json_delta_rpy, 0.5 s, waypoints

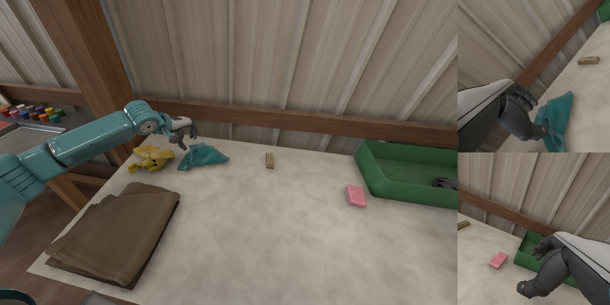R 522 -435 237, 14 33 -93, 99 -6 13, 59, tips 15 10 124, 21 84 125, 4 84 125. L 591 328 168, 18 -3 -98, -97 13 -18, 44, tips 15 -18 125, 21 -76 125, 4 -76 125. Base. Head 18 42. Camera 144 26 580, 71 23 -67, 31 -95 0

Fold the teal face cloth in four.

{"right": {"position": {"x": -49.1, "y": 188.4, "z": -23.0}, "rotation": {"roll": 22.2, "pitch": -4.2, "yaw": 15.3}, "grip": 0.62, "thumb": {"thumb_x": 0.1, "thumb_y": -0.4, "thumb_z": 0.0}, "index": {"index_x": 0.0, "index_y": 0.2, "index_z": 0.0}, "middle": {"middle_x": 0.0, "middle_y": 0.2, "middle_z": 0.0}}, "left": {"position": {"x": 15.7, "y": 52.2, "z": -91.1}, "rotation": {"roll": 1.9, "pitch": 9.2, "yaw": 11.7}, "grip": 0.46, "thumb": {"thumb_x": 0.1, "thumb_y": -0.2, "thumb_z": 0.0}, "index": {"index_x": 0.0, "index_y": -0.1, "index_z": 0.0}, "middle": {"middle_x": 0.0, "middle_y": -0.1, "middle_z": 0.0}}, "head": {"pan": -0.1, "tilt": 0.0}}
